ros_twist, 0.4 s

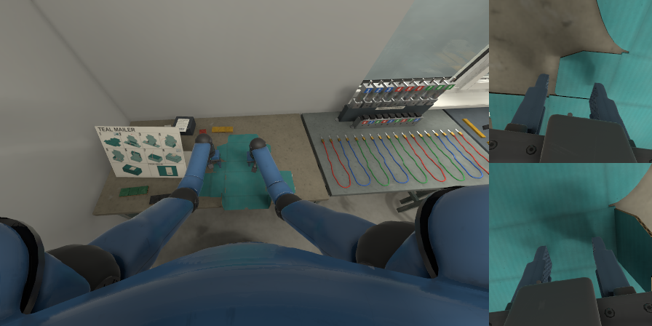R 602 -99 35, 17 0 -99, -2 -100 0, 50. L 605 134 34, -1 -8 -100, -3 -100 8, 50. Base. Camera 99 -5 858, 53 -4 -85, -7 -100 0

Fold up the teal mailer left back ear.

right_twist: {linear: {x: 0.003, y: 0.000, z: -0.034}, angular: {x: 0.00, y: 0.00, z: 0.00}}
right_gripper: {position: 0.050}
left_twist: {linear: {x: 0.003, y: -0.001, z: -0.027}, angular: {x: 0.00, y: 0.00, z: 0.00}}
left_gripper: {position: 0.050}
cmd_vel: {linear: {x: 0.000, y: 0.000}, angular: {z: 0.000}}
